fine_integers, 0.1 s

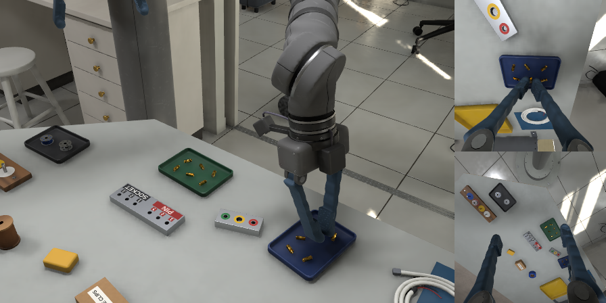R 400 -115 1089, 0 0 -100, -12 99 0, 124. L 757 133 841, 23 7 -97, -28 96 0, 5. Camera 1165 -156 1340, -76 26 -59, 33 95 0
39964,-11513,108899,1916,-31349,-21,12400,75718,13313,84072,-4071,28683,526,540

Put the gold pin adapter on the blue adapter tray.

39959,-11500,108903,1920,-31350,-23,12400,75688,13272,82927,-4079,28670,524,677
